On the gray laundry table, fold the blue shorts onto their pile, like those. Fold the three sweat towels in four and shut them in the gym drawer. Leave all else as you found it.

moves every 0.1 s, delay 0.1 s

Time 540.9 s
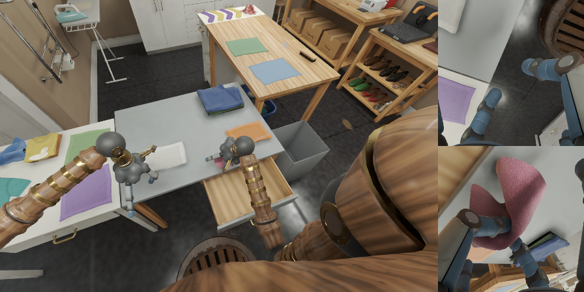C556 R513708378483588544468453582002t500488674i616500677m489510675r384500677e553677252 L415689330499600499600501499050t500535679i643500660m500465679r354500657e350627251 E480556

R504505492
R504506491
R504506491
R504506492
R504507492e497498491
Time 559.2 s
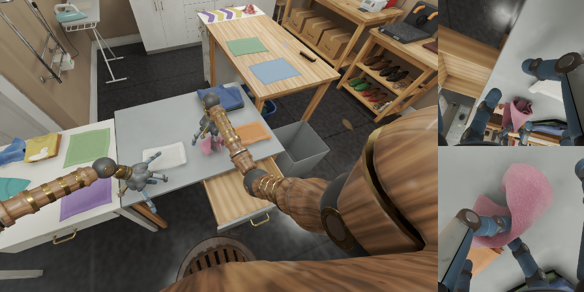C556 R491714408499600500464500593002t500487675i616500677m489509675r384500677e538663316 L424718342547587517412547505050t500535679i643500660m500465679r354500657e341610251 E480556

R501482499
R501484499499499499500
R502489497499496499500
R503495494500493500500
R504498492500491500500
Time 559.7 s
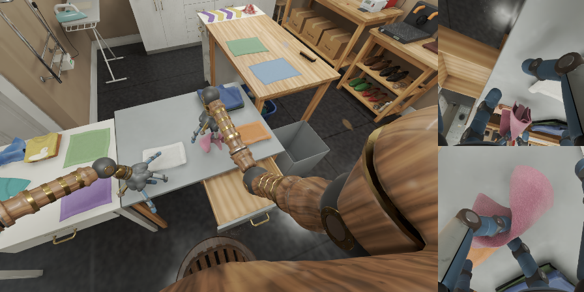C556 R492707407500600500461500592002t500487675i616500677m488509674r384500677e537662317 L424718342547587517412547505050t500535679i643500660m500465679r354500657e341610251 E480556

R505498491500490500500
R505498490499489500500
R505498490499488500500
R504498489500487500500
R504498488500486500500
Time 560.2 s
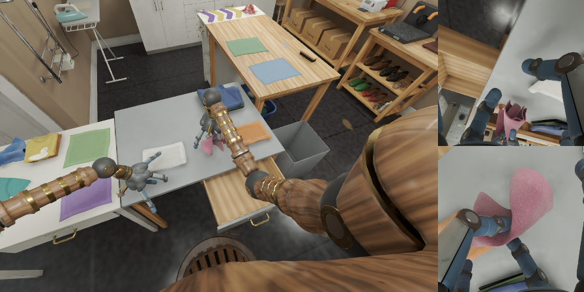C556 R493706402500600500440500580002t500487675i616500677m487508674r384500677e540665313 L424718342547587517412547505050t500535679i643500660m500465679r354500657e341610251 E480556

R505498488500486500500
R506499487500485500500
R506499486499484500500
R506499487499484500500
R505500486500484500500
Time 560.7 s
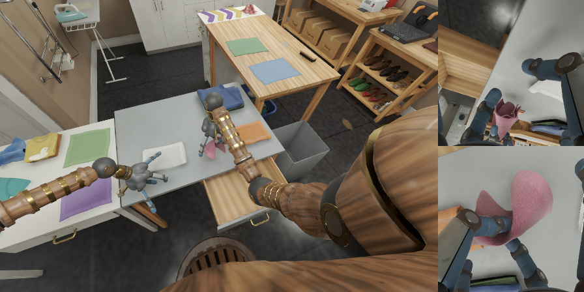C556 R495706396500600499421500561001t500488675i616500677m486508674r384500677e542667309 L424718342547587517412547505050t500535679i643500660m500465679r354500657e341610251 E480556

R505500486500484500500
R506499486500484500500e508503493
R506500486500484500500e513502496
R506500487500484500500e518501500
R506500487499485500500t500522484e519500502
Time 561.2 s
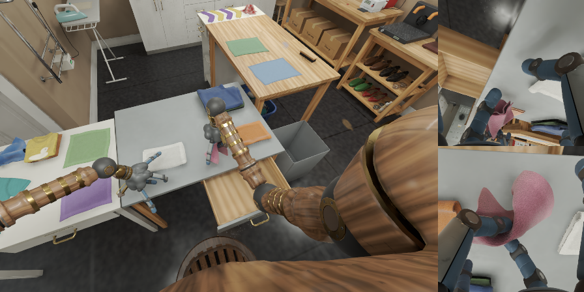C556 R498706388500600500405500531000t500488674i616500677m484507673r384500677e549670303 L424718342547587517412547505050t500535679i643500660m500465679r354500657e341611251 E480556

R505500487499486500500e519499502
R505500487499485500500e519499501
R506500487499484500500e518500500
R506501487499484501500e516500499
R505501487500485501500e515500498
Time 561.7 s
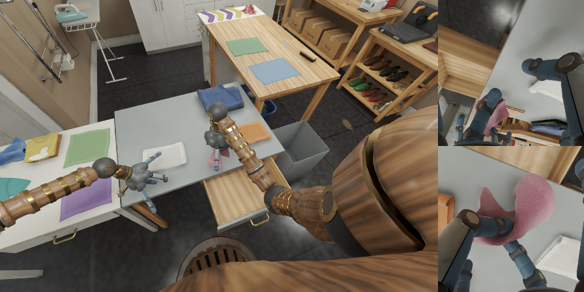C556 R500706382501600500400501505000t500489674i616500677m483507673r384500677e557671302 L424718342547587517412547505050t500535679i643500660m500465679r354500657e341611251 E480556

R505500488500486500500e513500498
R505500489499487500500e510500499
R505501489499488500500e509500498
R505501490500488500500e508500497
R504501490500489500500e507500497
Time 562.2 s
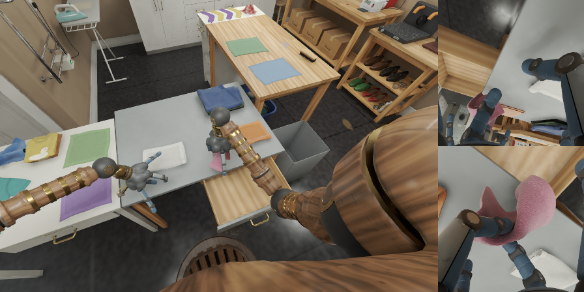C556 R502707376500600500402500479000t500490674i616500677m482506672r384500677e563671299 L424718342547587517412547505050t500535679i643500660m500465679r354500657e341611251 E480556

R504501491499490500500e506500498
R504501492499491500500e505500499
R503500495500494500500e504500500
R502500497m519468473
hold
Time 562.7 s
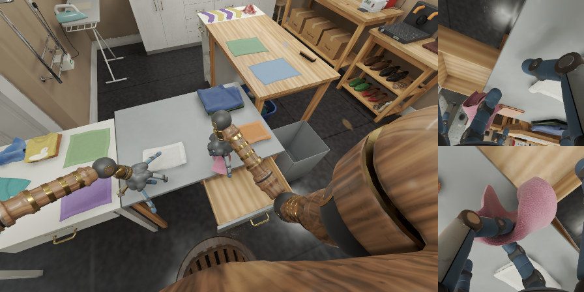C556 R503708372500600500407500464000t500490673i616500677m481506672r384500677e565672296 L424718342547587517412547505050t500535679i643500660m500465679r354500657e341611251 E480556

hold
hold
hold
hold
R502499496500496500500e505499502
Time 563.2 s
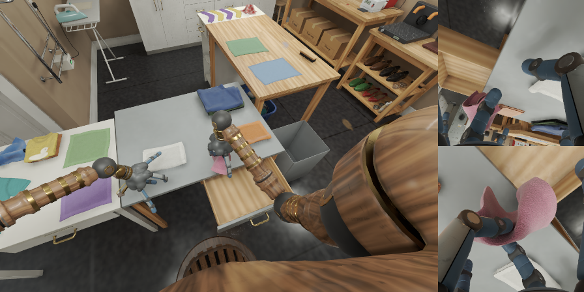C556 R503708372500600500407500464000t500490673i616500677m481506672r384500677e565672296 L424718342547587517412547505050t500535679i643500660m500465679r354500657e341611251 E480556

R504499492500492500500e508499499
R505500490500490500500e508500497
R504500490500490500500e507500497
R504500490500491500500e507500497
R504501491500491500500e506500496
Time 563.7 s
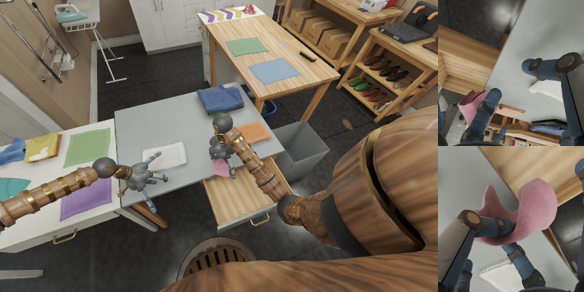C556 R505708368500600500413500450000t500491673i616500677m481505672r384500677e568672294 L424718342547587517412547505050t500535679i643500660m500465679r354500657e341611251 E480556

R504504492499491500500e505500496
R503507494499491500500e505500498
R503508496500490500500e506500499
R503508497500491500500e507499501
R502508498500493500500
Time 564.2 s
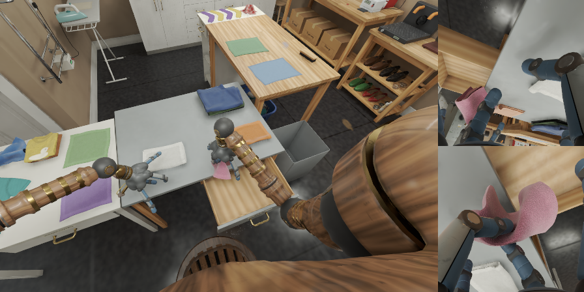C556 R506711365500600500424500435000t500491673i616500677m480505671r384500677e571673291 L424718342547587517412547505050t500535679i643500660m500465679r354500657e341611251 E480556

R501509498500495500500
R501508498
R501507499
R501508500500500501500
R501508500
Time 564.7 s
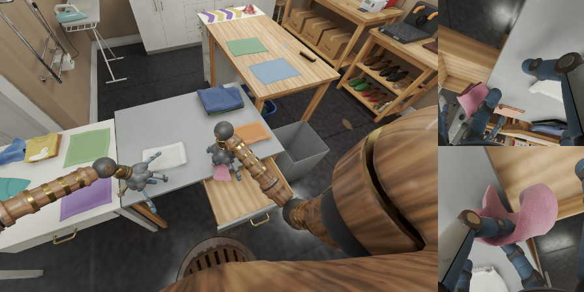C556 R506716365500600500428500431000t500491673i616500677m480505671r384500677e573673290 L424718342547587517412547505050t500535679i643500660m500465679r354500657e341611251 E480556

R501507500
R501507500
R501507499500502500500
R501507499500503500500
R500507500501504500500
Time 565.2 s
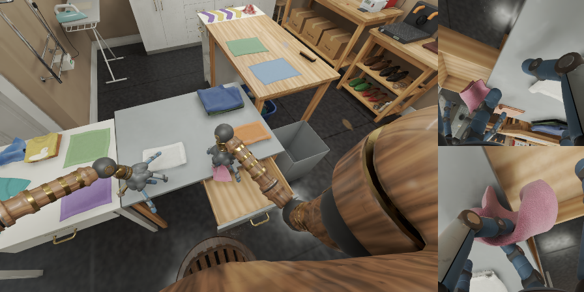C556 R506720365500600499427500432000t500491673i616500677m480505671r384500677e573673289 L424718342547587517412547505050t500535679i643500660m500465679r354500657e341611251 E480556

R500507501501504500500
R501507501500504500500
R501507501500504500500
R500507501500504500500
R500507502500504500500
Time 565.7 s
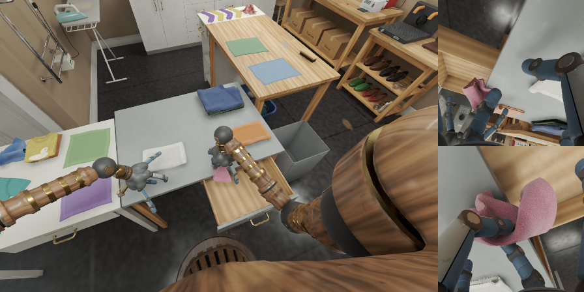C556 R505725366500600500422500438000t500491673i616500677m480505671r384500677e571674287 L424718342547587517412547505050t500535679i643500660m500465679r354500657e341611251 E480556

R500507502500505500500
R501507501501505500500
R501504500
hold
hold
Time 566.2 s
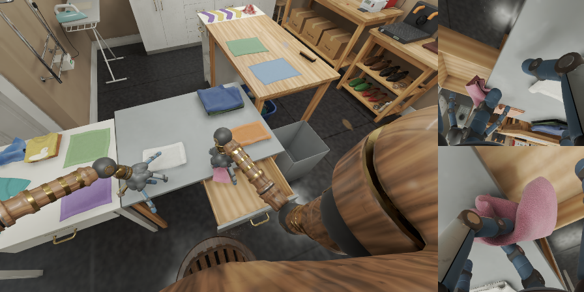C556 R505728367500600500418500443000t500491673i616500677m480505671r384500677e569674286 L424718342547587517412547505050t500535679i643500660m500465679r354500657e341611251 E480556

hold
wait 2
R501499499
R501499499499501502500 L504500501499499500500t500494500i503500497m500506500
R502500500498501503500 L509501504499498499500t500489500m500511500
R502500500497502504500 L514501507499498498500t500488500m500512500e506505511
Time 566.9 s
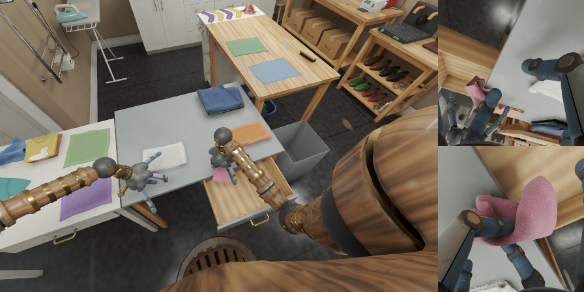C556 R505728368499600500418499443000t500491673i616500677m480505671r384500677e569674286 L425718342547587517412547504048t500534679i643500660m500466679r354500657e341611252 E480556

R502500500497502506500 L517502508499498498500t500497499m500505498
R503500500497502507500 L518502509499497499500t500487493i501500499m500520490r505500504
R504500499497502507500 L520502509499496498500t500496500i504500496m500504500r501500500
R503500499496503507500 L522502510499496498500t500492497i502500498m500511495r502500502
R503500500495503507500 L522503511499496498500t500485491i500501500m500521486r505500504
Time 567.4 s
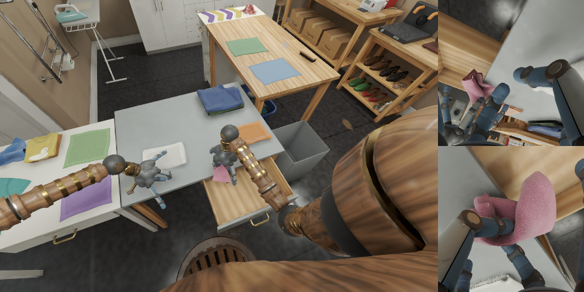C556 R505728368489599494416487446000t500491673i616500677m480505672r384500677e568675284 L433720347549585517414550498012t500517675i641500662m500485674r357500660e345615257 E480556

R503500500495503508500 L523503512498496497500t500502501i505500496m500497502r498500499e512510517
R503500500496503508500 L525504512498496497500t500497499i503500497m500504498r502500501
R503500500496504508500m520468473 L525503513499496497500t500509506i506500495m500486509r496500496
R503500500495504509500 L525503513499496497500t500503502i504500497m500496503r499500499
R503500499495503509500 L526503512498495497500t500507504i505500496m500490506r497500497
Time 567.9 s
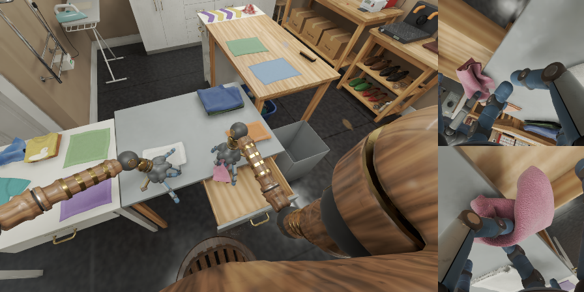C556 R506728368474596487416471453000t500491673i616500677m480506672r384500677e567675283 L446721354552583518417555490003t500513675i641500662m500490673r360500662e351621265 E480556

R503500500495503509500 L525503512498495498500t500503502
R503500500495503508500 L524503512499496498500r495500496e515509516
R503500500495503508500 L523503512499496497500i501500499r497500497e515508515
R502500500496503507500 L522503511499496497500
R502500499498502504500 L521503510499496498500r495500496
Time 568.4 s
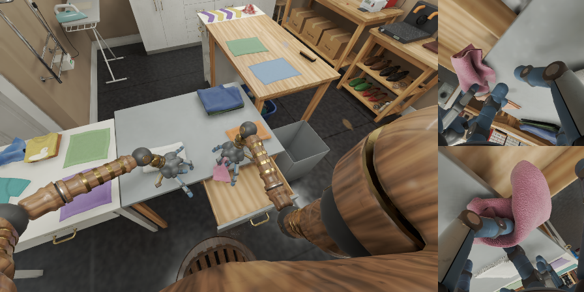C556 R506728368457588479421452462000t500491673i616500677m481506672r384500677e568675283 L461724362556581519422559480020t500520679i644500659m500480679r360500663e361628274 E480556

R502500498499501502500 L520503509499496498500r497500497
L518502508499497498500
R501499500 L515502508499497498500r495500496
L514501507499497498500r493500494
R501500499 L510501505
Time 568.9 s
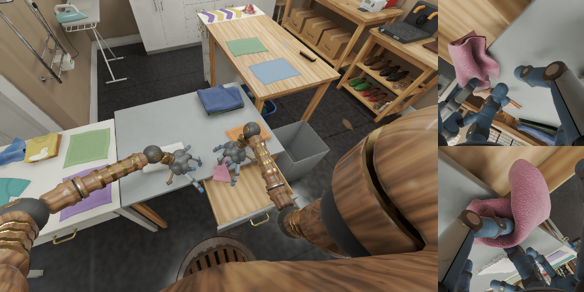C556 R507728369454586479422449464000t500491673i616500677m481506673r384500677e568675283 L470726367557579520425561475020t500520679i644500659m500480679r362500664e367631278 E480556

L505500501
Lr496500497
hold
Lr498500498
hold
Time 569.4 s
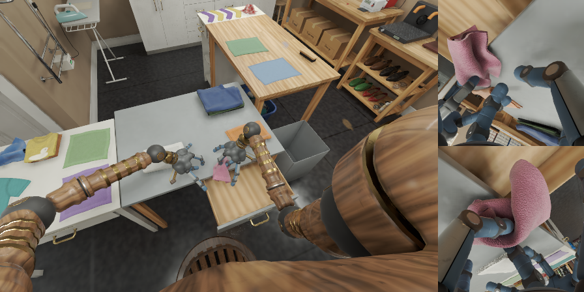C556 R507728369454586479422449464000t500491673i616500677m481506673r384500677e568675283 L472726368558579521426561473020t500520679i644500659m500480679r355500658e369633279 E480556

hold
L499499499
R499499498
hold
hold
hold
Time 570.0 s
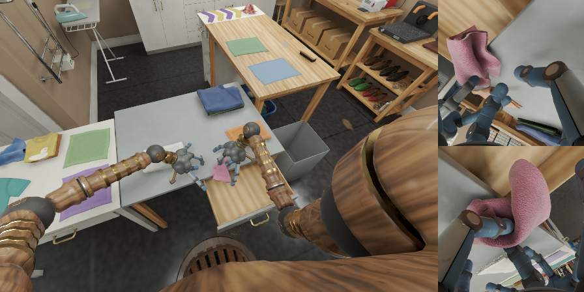C556 R506728369454586479422449464000t500491673i616500677m481506673r384500677e568675283 L472726368558579521426561473020t500520679i644500659m500480679r354500657e369632279 E480556

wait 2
R504500500 L503500500
R507500502500501500500 L506500501e504499506
R509500503 L508500502e506499508
R510500502500501500500 L508500503e507501507
R512500503501502500500 L510501504e508502507
R512500503 L510501504e509502508
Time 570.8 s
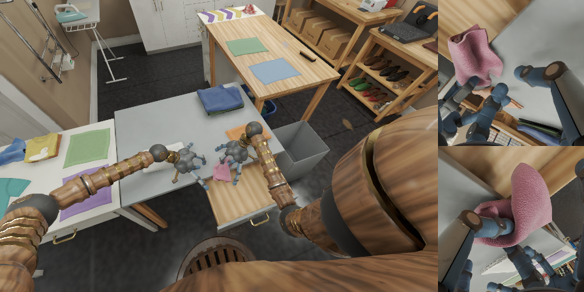C556 R510729370454586479421450465000t500491673i616500677m481506673r384500677e569674284 L475726369558579521426561473020t500520679i644500659m500480679r354500657e371632281 E480556

R513500504500502500500 L511500504e509502508
R514501504500502500500 L512500504e510502508
R514501504500502500500 L511501504e510502508
R513500504500502500500 L511501504e510502508
R513500504500502500500 L511501503e510502507
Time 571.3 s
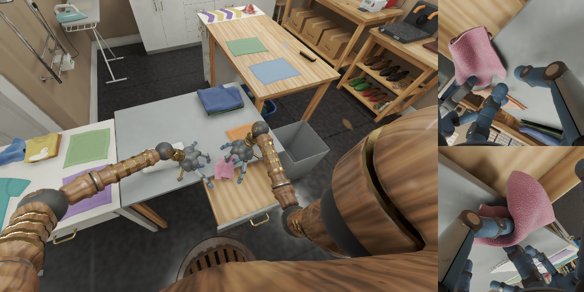C556 R517729373453586481420450467000t500491673i616500677m481506673r384500677e571674284 L481727372558579521426561473020t500520679i644500659m500480679r354500657e375633285 E480556

R512500504m519467472 L511501504e510502507
R511500503500502499500 L510500504e509502507
R510500502 L509500503e508501506
R509500502 L507500502e507501505
R508500502501501500500 L505500502e506501504
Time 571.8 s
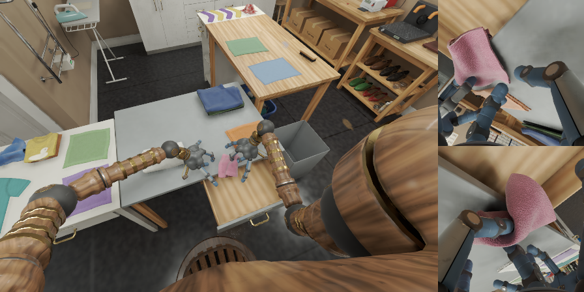C556 R523730375453587482419450470000t500491673i616500677m481506673r384500677e573673285 L487728375558579520426561473020t500520679i644500659m500480679r354500657e380634289 E480556

L503500500e504501503
R501498499500501500500 L501499499e502500501
Le501500500
hold
hold
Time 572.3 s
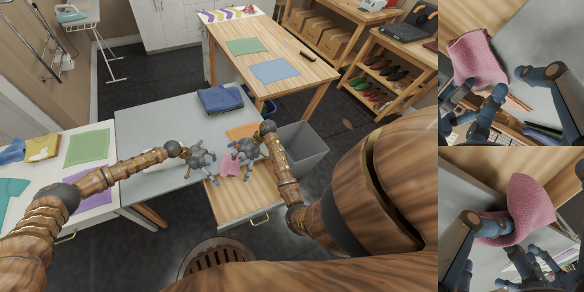C556 R526730376453587483418450471000t500491673i616500677m481506673r384500677e574673285 L488728376558579521426561473020t500520679i644500659m500480679r354500657e381634290 E480556

hold
hold
hold
hold
L504499502501500499500
L509499505
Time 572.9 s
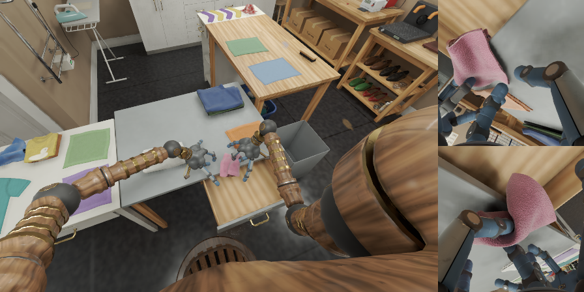C556 R526730376453587483418450471000t500491673i616500677m481506673r384500677e574673285 L489728376558579521426562473020t500520679i644500659m500480679r354500657e382635290 E480556

L512499507
L513499509500500499500
L515499510501500498500
L516498511e516500512
L517498510501500499500e517498513
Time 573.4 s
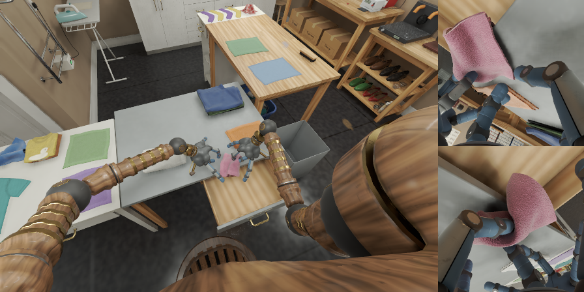C556 R526730376453587483418450471000t500491673i616500677m481506673r384500677e574673285 L496728381560577521427564474020t500520679i644500659m500480679r354500657e387636293 E480556

L517498511501500499500e519500512
L518499511501500498500e520502511
L519500509
L519501508501500499500
L517503506501500499500
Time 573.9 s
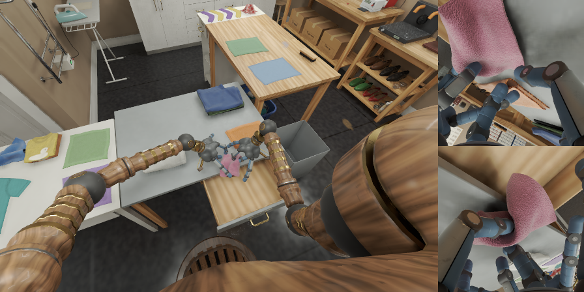C556 R525730376453587483418450471000t500491673i616500677m481506673r384500677e574673285 L506728387562576521429565475020t500520679i644500659m500480679r354500657e397635300 E480556

L513507504501499498500
L508511502
L504512500501500499500
L502511499
L499506499
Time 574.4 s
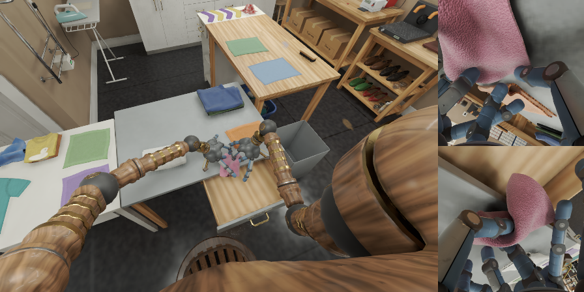C556 R525730376453587483418450471000t500491673i616500677m481506673r384500677e574673284 L512734389563574522430567475019t500520679i644500659m500480679r354500657e405639301 E480556

L499501499
Lt500503501
hold
Lt500504502
hold
Lt500505503
hold
R499499498 L499500498t500505503
R497499497 L497501496t500506503
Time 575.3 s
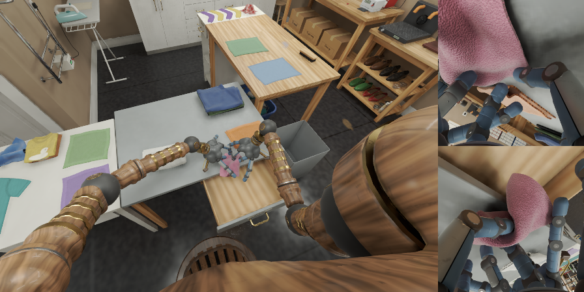C556 R525730376453587483418450471000t500491673i616500677m481506673r384500677e574673285 L512735390563574522430567475018t500518678i644500659m500480679r354500657e406640300 E480556

R495498495 L496502493500499500500
R494498493500501500500 L494501490t500507503e493500497
R493498491 L493501488
R492498491500501499500 L493501488t500508503
R491497492500502499500 L492501488t500508503
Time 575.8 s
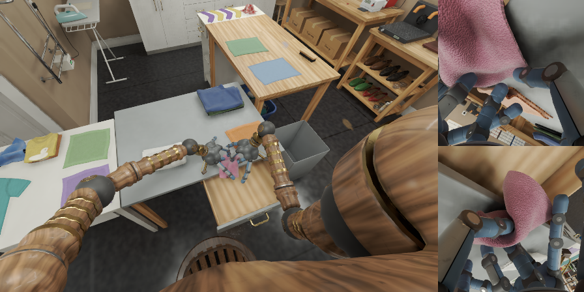C556 R523730374453587484418450471000t500491673i616500677m481506673r384500677e570674282 L509735387563574523431567475017t500517678i644500659m500480679r354500657e403640299 E480556

R490497491 L492501487t500509504
R491498491500501499500 L490502487t500509504
R490498491500501499500 L489502487
R489498491501502499500 L488502487t500510504
R488497491 L488502487e488500493
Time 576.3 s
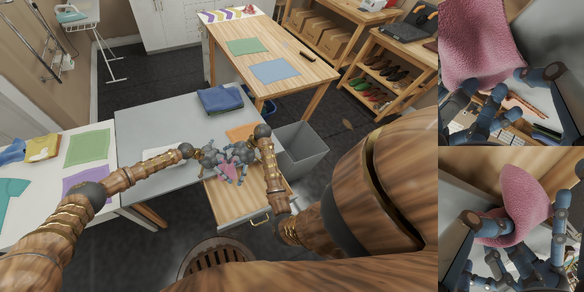C556 R518729370454587485417451474000t500491673i616500677m481506673r384500677e561676277 L504735381563574523431567475018t500518678i644500659m500480679r354500657e397641294 E480556

R487498491500502499500 L487502487
R487498491500502498500 L485501488t500511505
R487499491t500520486e484500493 L485502488
R486499491500501499500e491500493 L485502489t500511505
R487498492500502499500 L485502489t500512505
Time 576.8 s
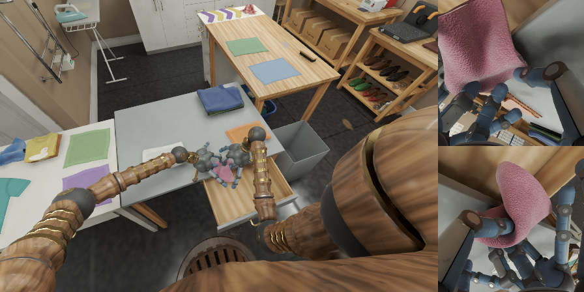C556 R511728366455588487415453476000t500491673i616500677m481506673r384500677e546677272 L498735376563574524431568475018t500518678i644500659m500480679r354500657e390641289 E480556

R488498492500502499500 L485502489
R488499493500502499500m519466471 L485502490t500512505
R487499493500502499500 L485502491
R488498493 L485503491
R489498493501501499500 L486503491t500512505e491498494
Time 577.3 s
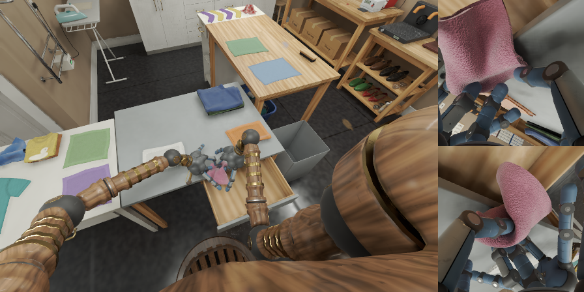C556 R504728363455589488414454479000t500491673i616500677m481507673r384500677e539677267 L490735372563574523431568475019t500519678i644500659m500480679r354500657e383642283 E480556

R489499494501502499500 L486502491
R489499495500502499500 L486502492t500513506
R491499495 L487503493
R492499495500501499500 L488503494
R492499496 L489502494t500514505
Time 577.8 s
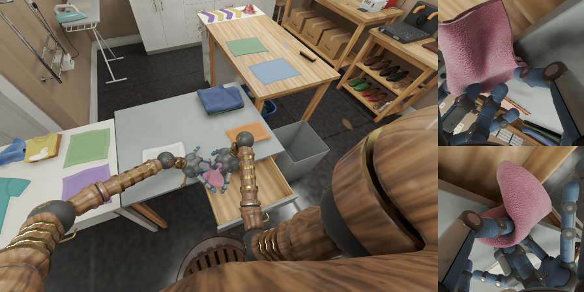C556 R498728360457589490413455480000t500491673i616500677m481507673r384500677e533676264 L484735369564574523431568475018t500518678i644500659m500480679r354500657e378641279 E480556

R492499496501501500500e492498497 L490502495
R494499497501502500500e491498497 L491503496
R497499498e497499499 L494503496t500514506
Re501500502
hold
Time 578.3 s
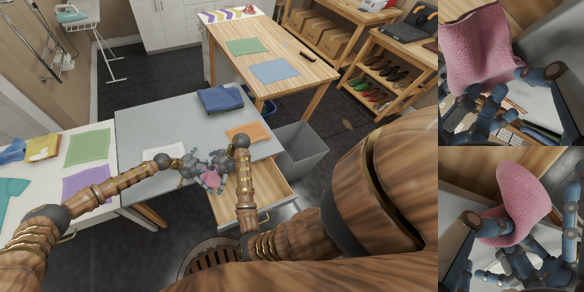C556 R495728359457590491412456482000t500491673i616500677m481507673r384500677e530675262 L480735367564574523431568475019t500519678i644500659m500480679r354500657e376641277 E480556

R502499499500500500500
hold
R502499499
R505499499 L502505499500501502500t500513505
R508500498 L505505500
R511501497 L509505500
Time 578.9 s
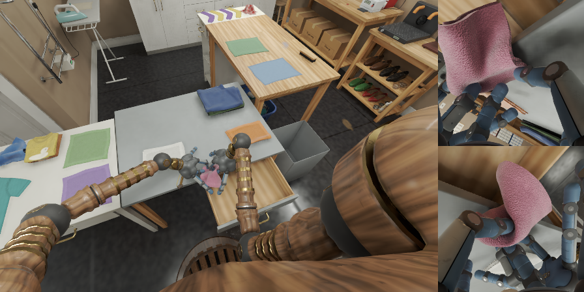C556 R496728359457590491412456481000t500491673i616500677m481507673r384500677e529675261 L481735368563574523430567475018t500519678i644500659m500480679r354500657e377641278 E480556

R513502497 L511504500
R514502497 L513504501
R515501497 L514504501
R515501497 L514503501e510500510
R514502497 L514504501t500515506
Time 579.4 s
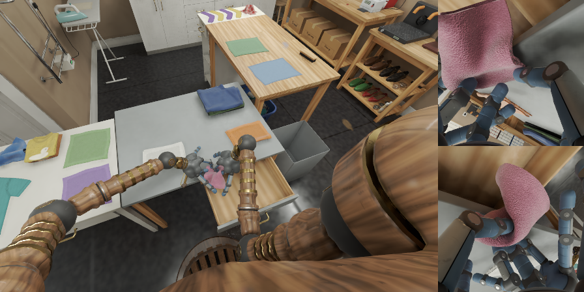C556 R502729358457590491412456481000t500491673i616500677m481507673r384500677e529675260 L486735369563575523430567475018t500518678i644500659m500480679r354500657e380641281 E480556

R513502497 L513504501
R512501497 L512503501t500515507
R511501498 L511503500
R509501498 L508504500
L504504499
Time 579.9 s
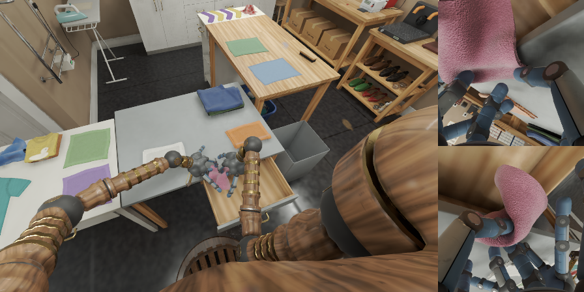C556 R508731356457590491412456481000t500491673i616500677m481507673r384500677e529675259 L492735370562575523430566475019t500519678i644500659m500480679r354500657e383641284 E480556

hold
Lt500515506
hold
Rm517466471
Rt500510492i508500496m516477482r492500496
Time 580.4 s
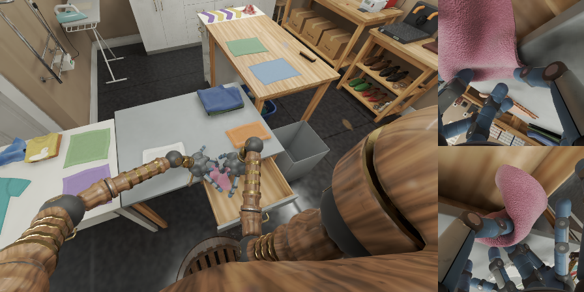C556 R509731356457590491412456481000t500491673i616500677m481507673r384500677e529675259 L493735370563575523430567475018t500519678i644500659m500480679r354500657e383642284 E480556

Rt500492501i517500491m516502497r480500489
Rt500478505i522500487m516522505r478500487
Rt500476506i519500487m517527506r480500487
Rt500481504i514500489m514527506r487500490
Rt500494501i509500493m505511502
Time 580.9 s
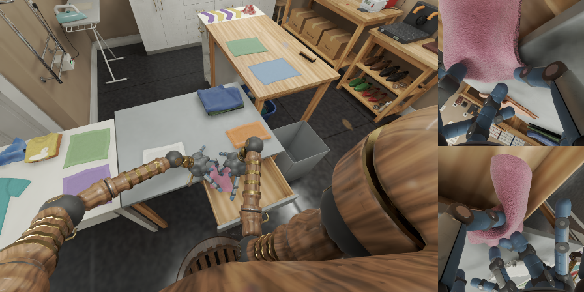C556 R509731356457590491412456482031t500472678i637500665m496523676r362500664e528675259 L493735370563575523430567475019t500519678i644500659m500480679r354500657e383642284 E480556

Rt500501500m501502501
Rm498497500
Rr499500499
Rt500501500 Lt500515505
hold
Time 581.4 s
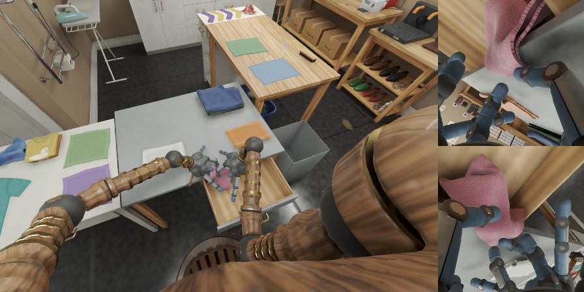C556 R509731356457590491412456482046t500467679i646500657m500533679r354500658e528675259 L493735370562575523430567475018t500519678i644500659m500480679r354500657e383642284 E480556

hold
Lt500514506
hold
R502499500e499501503
R503499501
R504499501
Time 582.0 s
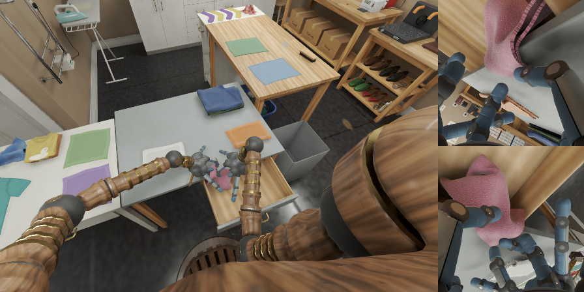C556 R509730356457590491412456482045t500468679i646500657m500532679r354500657e528675259 L493735370563575523430567475019t500519678i644500659m500480679r354500657e383641284 E480556

R505499501
R505499501 Lt500514507
R505499500
R504500500
R503500501 Lt500514506
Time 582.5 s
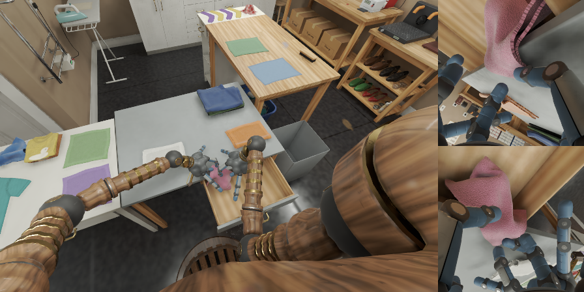C556 R512730357457590491412456482045t500468679i646500657m500532679r354500657e529675260 L493735370563575523430567475019t500519678i644500659m500480679r354500657e383641284 E480556

hold
hold
R501499499
hold
hold
hold
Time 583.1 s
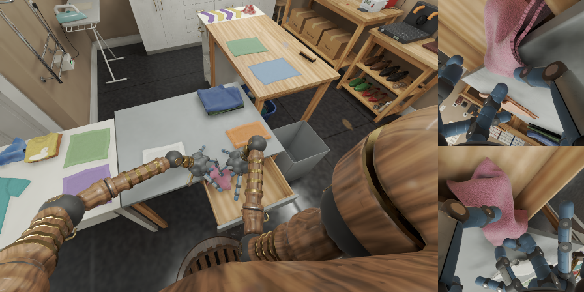C556 R512730357457590491412456482045t500468679i646500657m500532679r354500657e530675261 L493735370563575523430567475019t500519678i644500659m500480679r354500657e383641284 E480556

hold
Re510502501
Re516503500
Re516503501 Lt500514505
Re514502501
Re513502501
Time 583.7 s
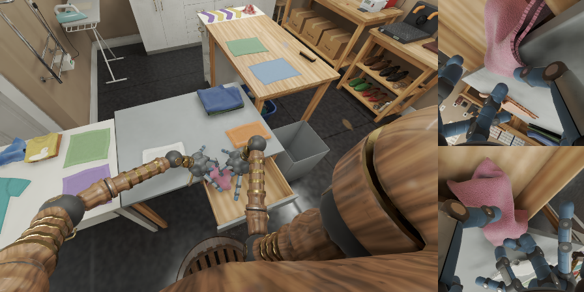C556 R512730357457590491412456482045t500468679i646500657m500532679r354500657e534676260 L492735370562575523430567475018t500519678i644500659m500480679r354500657e383641284 E480556

hold
Re511501502
hold
Re511502502
hold
